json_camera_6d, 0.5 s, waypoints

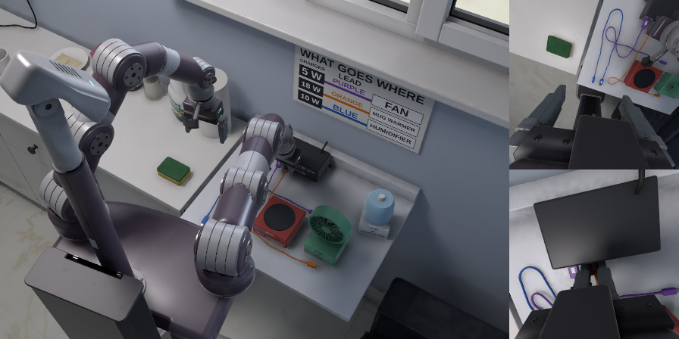R 110 -9 1907, 16 42 90, 84 42 -34, 16. L -134 -104 1643, 1 60 80, 92 30 -24, 94. Base. Camera 1575, -2 -59 -80
{"right": {"position": [0.110, -0.009, 1.907], "rotation": [0.518, -0.808, 0.282, 0.840, 0.418, -0.345], "gripper": 0.016}, "left": {"position": [-0.134, -0.104, 1.643], "rotation": [0.380, -0.745, 0.549, 0.925, 0.297, -0.238], "gripper": 0.094}, "base": [0.000, 0.000, 0.000]}

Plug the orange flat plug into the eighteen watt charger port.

{"right": {"position": [0.110, -0.009, 1.907], "rotation": [0.516, -0.815, 0.265, 0.840, 0.420, -0.343], "gripper": 0.000}, "left": {"position": [-0.133, -0.105, 1.644], "rotation": [0.380, -0.744, 0.549, 0.925, 0.298, -0.237], "gripper": 0.094}, "base": [0.000, 0.000, 0.000]}
